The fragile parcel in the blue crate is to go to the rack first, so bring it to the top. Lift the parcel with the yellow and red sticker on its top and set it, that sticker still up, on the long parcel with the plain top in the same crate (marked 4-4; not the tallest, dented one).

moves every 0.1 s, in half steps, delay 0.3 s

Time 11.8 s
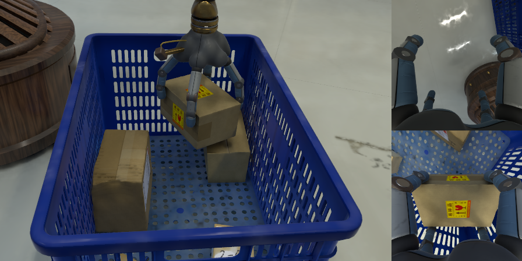C536 R510629453500600500524500597172t500404680i595500680m499596680r406500681e409534458 L480581558500600500544500410195t500610679i610500679m500390679r390500679e386517603

R530504513500532500500
R525502509498528499500
R516502508499518497500
R507500504501510498500
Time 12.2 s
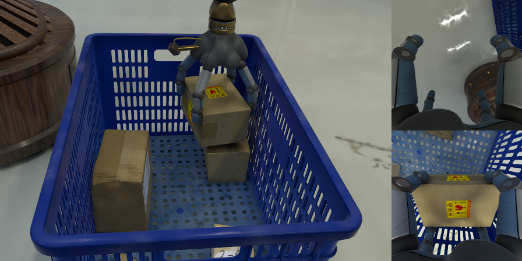C536 R519631456500600500549500587172t500404680i595500680m499596680r406500681e419531458 L480581558500600500544500410195t500610679i610500679m500390679r390500679e386517603

R502496501
hold
R500494500
hold
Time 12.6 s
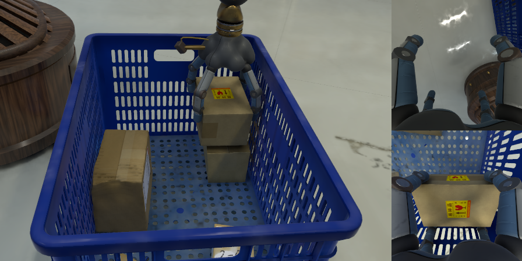C536 R523633458500600500562500578172t500404680i595500680m499596680r405500681e423530458 L480581558500600500544500410195t500610679i610500679m500390679r390500679e386517603

R500498500
R500506500
R500512500
R500512500
R500506500
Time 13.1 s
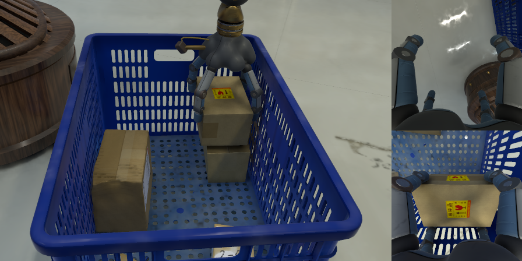C536 R523633458500600500562500578172t500404680i595500680m499596680r405500681e424530458 L480581558500600500544500410195t500610679i610500679m500390679r390500679e386517603

R497504501
hold
Rt500510502i486504502m504486502
hold
